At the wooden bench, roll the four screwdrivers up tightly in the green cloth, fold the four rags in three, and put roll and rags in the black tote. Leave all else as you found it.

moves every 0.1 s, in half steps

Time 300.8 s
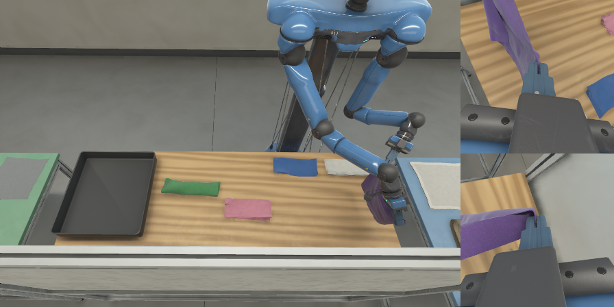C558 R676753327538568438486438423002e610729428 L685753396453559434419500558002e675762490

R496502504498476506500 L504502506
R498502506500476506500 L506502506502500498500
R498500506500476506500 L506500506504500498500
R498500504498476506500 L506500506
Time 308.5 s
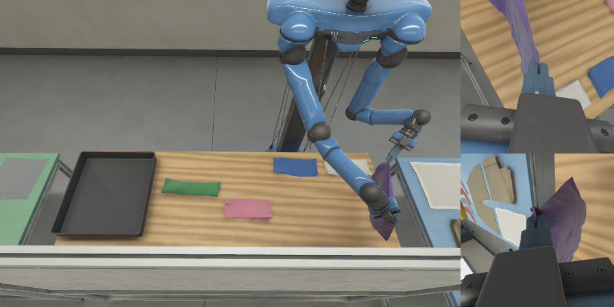C558 R673754333569571484428568492002e601719416 L690755402454567442421500562002e677763487

hold
R500506500 L500504502
R498514500 L498512502502498498500
R496524500 L492524502504494498500
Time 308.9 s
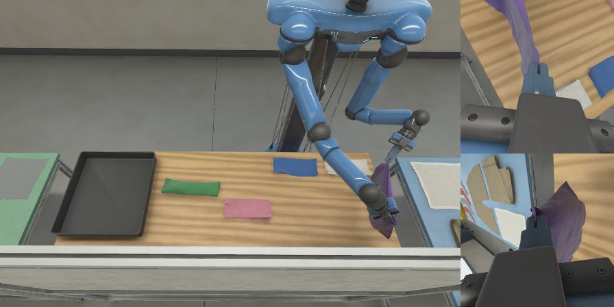C558 R673756333569571484428569492002e601719416 L690757402455568442421500561002e677763488

R494532502 L486532502504492500500
R492536502 L484532502504492500500
R490534502498500502500 L480532502504492500500
R486530502496498502500 L474530504504492500500
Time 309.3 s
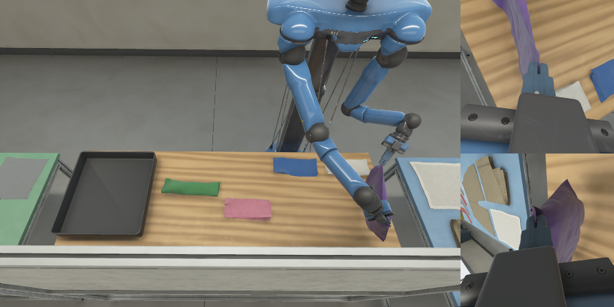C558 R671764333568571483427568491002e600721416 L686764403459570442417498556002e672762494

R478528502496496502500 L468528504504490500500
R470528502 L462526504504490500500
R466526502498498502500 L456526504504490500500
R464524500496496504500 L454526506504490500500
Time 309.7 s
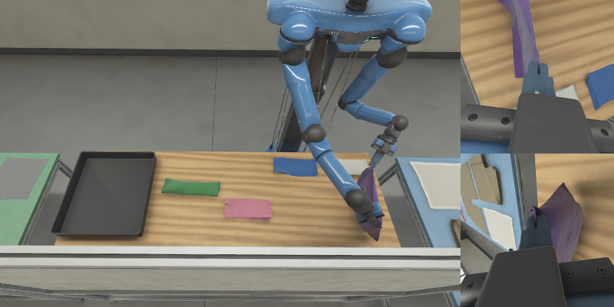C558 R664770333568572483426566487002e596725418 L677770403463572441413496549002e669761504

R464526502496496504500 L454524506504492500500
R466526502496496504500 L456524504504492500500
R468526500494492506500 L458526502504492500500
R468528500490490508500 L460528504504492500500
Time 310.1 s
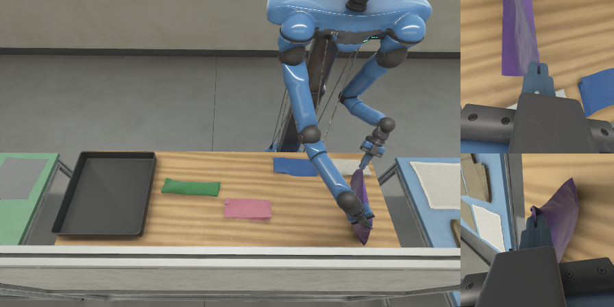C558 R657776334566574484425563481002e593727419 L667776404467574441410495544002e672759512

R468528502488490508500 L460528504504492500500
R468528502490490508500 L460528504504492502500
R468528502490488508500 L460526502504492502500
R470528502488488510500 L460526502504492500500
